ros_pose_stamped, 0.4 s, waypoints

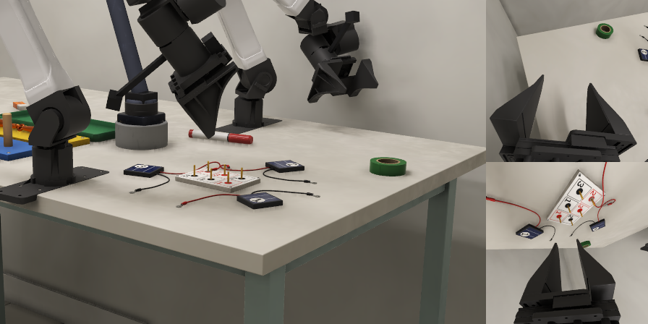R 276 -193 97, 37 49 -79, -67 73 14, 32. L 301 336 107, 72 -41 -56, -54 -84 -8, 75. Camera 953 -1208 333, -50 83 -23, 85 52 2
right_pose: {position: {x: 0.2763, y: -0.1931, z: 0.0970}, orientation: {x: -0.323, y: 0.888, z: 0.177, w: 0.275}}
right_gripper: {position: 0.0322}
left_pose: {position: {x: 0.3009, y: 0.3361, z: 0.1073}, orientation: {x: 0.842, y: -0.265, z: 0.459, w: 0.096}}
left_gripper: {position: 0.0750}

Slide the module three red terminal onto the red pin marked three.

right_pose: {position: {x: 0.2605, y: -0.1383, z: 0.0820}, orientation: {x: -0.520, y: 0.823, z: 0.114, w: 0.195}}
right_gripper: {position: 0.0293}
